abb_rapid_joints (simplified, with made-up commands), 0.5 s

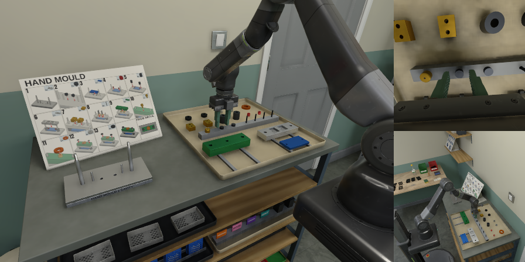R joints -13 54 76 0 49 12, 622 62 53, 0 0 -100, 1 -100 0, 38. Torso joints 539. Base. Camera -113 575 499, 77 -42 -48, -46 -89 3
MoveAbsJ [-12.9,54.4,76.4,0.0,49.4,12.5], v10, fine, tool0;
g_MoveTo 37.7;
Set_torso [539.1];
Set_base [0.0,0.0,0.0];

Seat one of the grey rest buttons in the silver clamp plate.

MoveAbsJ [-13.0,55.3,76.4,0.0,48.3,12.6], v30, fine, tool0;
g_MoveTo 0.0;
Set_base [-0.1,0.0,0.0];
